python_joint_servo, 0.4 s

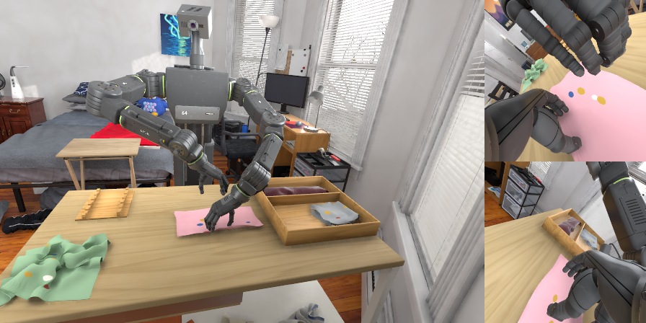R joints 87 25 -108 90 110 -38 -38, 488 21 87, 0 0 -100, 0 100 0, 56, tips 13 5 104, 18 73 105, 3 74 105, -11 74 102, -23 74 92. L joints 71 16 -92 48 117 -56 -72, 591 37 17, 0 0 -100, 0 100 0, 47, tips 13 -12 105, 18 -70 106, 3 -72 105, -10 -70 102, -23 -71 92. Torso joints 730. Base. Camera 1227 -100 499, -89 27 -37, 25 96 8
right.servo_j([1.513, 0.433, -1.888, 1.566, 1.924, -0.666, -0.671])
right.gripper.move(0.056)
right.move_thumb(0.013, 0.005, 0.104)
right.move_index(0.018, 0.073, 0.105)
right.move_middle(0.003, 0.074, 0.105)
right.move_ring(-0.011, 0.074, 0.102)
right.move_little(-0.023, 0.074, 0.092)
left.servo_j([1.234, 0.275, -1.604, 0.844, 2.046, -0.972, -1.265])
left.gripper.move(0.047)
left.move_thumb(0.013, -0.012, 0.105)
left.move_index(0.018, -0.070, 0.106)
left.move_middle(0.003, -0.072, 0.105)
left.move_ring(-0.010, -0.070, 0.102)
left.move_little(-0.023, -0.071, 0.092)
torso.move(0.730)
base.move(0.000, 0.000, 0.000)

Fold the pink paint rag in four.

right.move_index(0.018, 0.074, 0.105)
right.move_little(-0.023, 0.075, 0.092)
left.servo_j([1.230, 0.269, -1.601, 0.830, 2.047, -0.974, -1.274])
left.gripper.move(0.039)
left.move_thumb(0.013, -0.013, 0.105)
left.move_index(0.018, -0.066, 0.106)
left.move_middle(0.003, -0.065, 0.105)
left.move_ring(-0.010, -0.061, 0.102)
left.move_little(-0.023, -0.063, 0.092)
